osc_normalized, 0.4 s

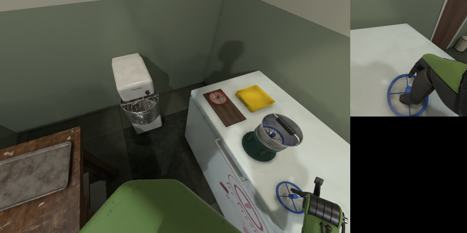R 474 -373 69, 39 21 -90, 21 -97 -13, 31, tips 15 15 124, 15 79 125, 6 43 74, -10 40 66. Base. Camera 106 42 735, 45 34 -82, 60 -80 0

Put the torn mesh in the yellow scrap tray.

[-0.031, -0.015, -0.031, 0.001, -0.004, -0.015, 0.34, 0.000, 0.000, 0.000, 0.000, 0.000, 0.000, 0.000, 0.000, 0.000, 0.000, 0.000, 0.000, 0.000, 0.000, 0.000]
